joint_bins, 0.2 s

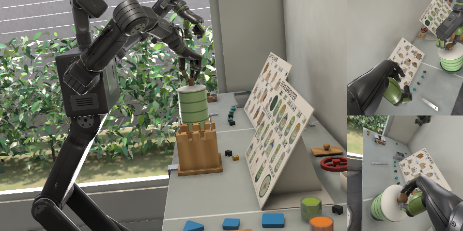R joints 132 26 -116 115 99 -40 39, 413 14 254, 0 0 -100, 65 76 0, 22, tips 14 27 124, 24 64 125, 5 64 124, -10 41 57, -22 41 52. L joints 121 64 -84 104 104 -83 15, 442 258 376, -1 0 -100, -86 50 1, 14, tips 17 -27 106, 17 -67 107, 7 -43 74, -10 -40 66, -21 -39 59. Torso joints 446. Base. Camera 488 -1761 583, -9 96 -26, 99 6 -13

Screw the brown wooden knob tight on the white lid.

146 108 118 135 104 112 223 19 128 128 128 128 128 128 128 128 128 128 129 127 128 128 128 128 128 128 128 128 128 128 37 128 128 128 128 128 128 128 128 128 128 128 128 128 128 128 128 128 128 128
